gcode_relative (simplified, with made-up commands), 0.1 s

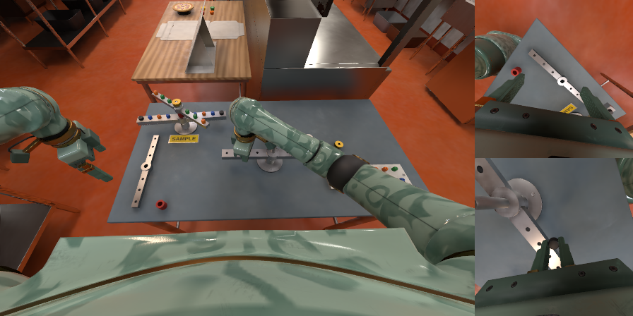R 415 -42 103, -1 -5 -100, -94 35 -1, 19. L 354 394 187, 0 -1 -100, 87 50 0, 110. Base. Camera 102 -1 617, 51 -1 -86, -3 -100 0

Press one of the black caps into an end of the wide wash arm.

T1 G91 G1 X8.6 Y18.0 Z1.7 A0.0 B0.0 C0.0 S0.0
